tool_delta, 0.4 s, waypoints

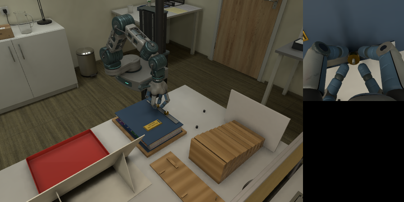R 27 756 997, 0 100 -1, 40 0 92, 35, tips 0 -27 157, 26 0 157, 0 27 157, -27 0 157. Base. Camera 1597, 0 59 81, 100 1 0

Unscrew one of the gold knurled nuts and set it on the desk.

R501499500500501605501t500500500i501500500m500500500r499500500 B500500500
